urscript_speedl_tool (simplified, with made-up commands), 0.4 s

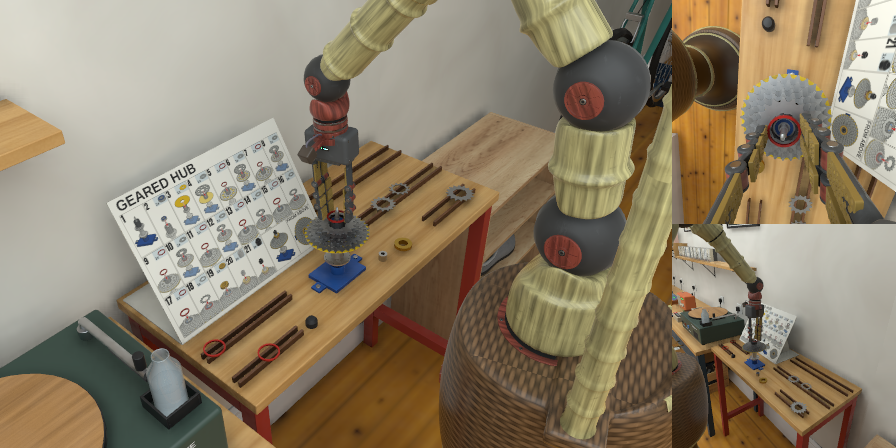R -3 748 1043, 6 100 -3, -86 6 50, 39. Base. Camera 919, 0 60 80, 100 1 0

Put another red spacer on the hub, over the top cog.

speedl(in_tool([0.001, -0.003, 0.012, 0.00, -0.01, 0.00]), a=5)
rq_move(200)
set_base([0.000, 0.000, 0.000])
